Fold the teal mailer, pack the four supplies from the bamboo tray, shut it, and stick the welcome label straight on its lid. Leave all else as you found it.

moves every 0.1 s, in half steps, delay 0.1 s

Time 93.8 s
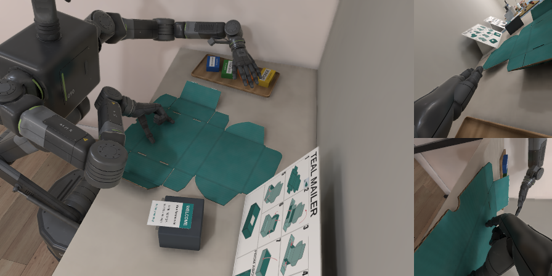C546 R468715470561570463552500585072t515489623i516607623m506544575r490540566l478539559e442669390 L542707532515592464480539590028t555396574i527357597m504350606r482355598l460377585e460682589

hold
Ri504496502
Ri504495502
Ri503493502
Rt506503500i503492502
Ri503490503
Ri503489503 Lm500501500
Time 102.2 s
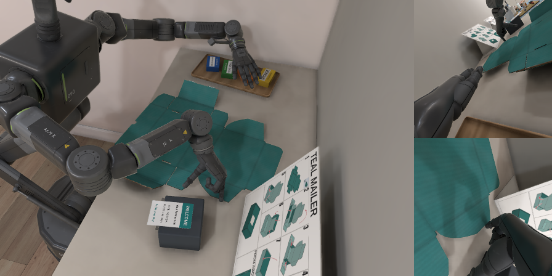C546 R508711402467586462594529484071t515488623i513604624m506544575r490540566l478539559e437662379 L542707532515592464480539590028t555396574i527357597m504350607r482355598l460377585e460682590

R530500520517484494500i503503499
R528500519515486495500i503503499
R523500516512488496500 Lm500501500
R514500511508492498500i503503500 Lm500497496
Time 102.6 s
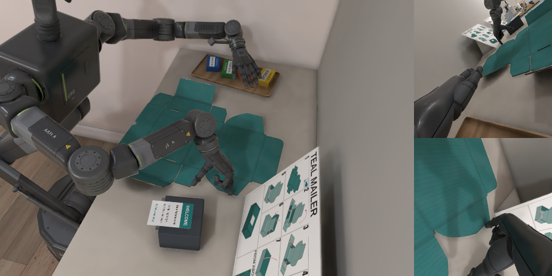C546 R514712407473591468596527495072t515488623i515605624m506544575r490540566l478539559e437663380 L542707532515592464480539590028t555396574i527357597m504350606r482355598l460377585e460682590

R507500504
R502500501503498499500
Ri502501500
hold
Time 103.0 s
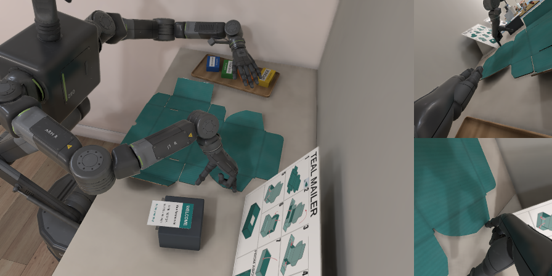C546 R516712408475592470597526498072t515488623i516605624m506544575r490540566l478539559e437664380 L542707532515592464480539590028t555396574i527357597m504350606r482355598l460377585e460682590

hold
R497488498
R496476500
R490460505498498499500
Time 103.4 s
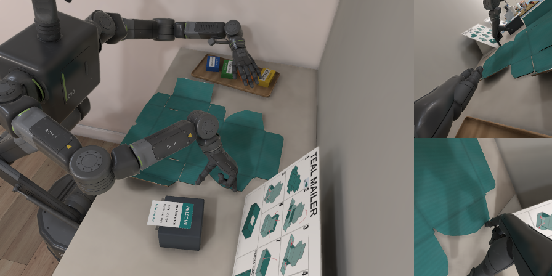C546 R516710408475592470597526499073t515488623i517607623m506544575r490540566l478539559e437663380 L542707532515592464480539590028t555396574i527357597m504350606r482355598l460377585e460682590

R479452515498492496500i498499500
R464458537495482492500
R449470558493472489500
R440482573490466485500 Lm500501500
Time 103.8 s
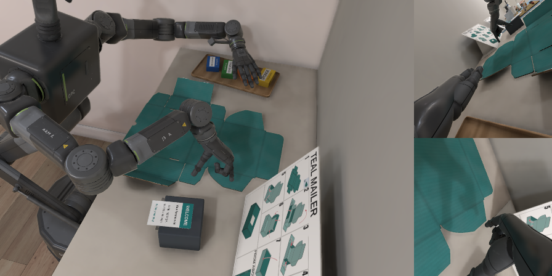C546 R510703414483592465597521508072t515488623i515606623m506544575r490540566l478539559e436661377 L542707532515592464480539590028t555396574i527357597m504350606r482355598l460377585e460681590

R435486578490462482500 Lm500497496
R435488578489464484500 Lm500496495
R437488579490464485500e499496497
R438486577490464485500
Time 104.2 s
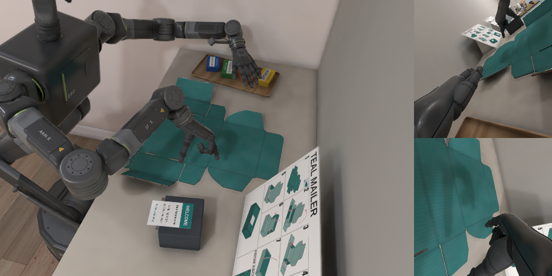C546 R499700429503590456594512531072t515488623i515606623m506544575r490540566l478539559e434661375 L542707532515592464480539590028t555396574i527357597m504350606r482355598l460377585e460682590

R438486577490462485500
R436488576490462485500
R435492578491462483500 Lm500501500
R436502576490462482500 Lm500497496
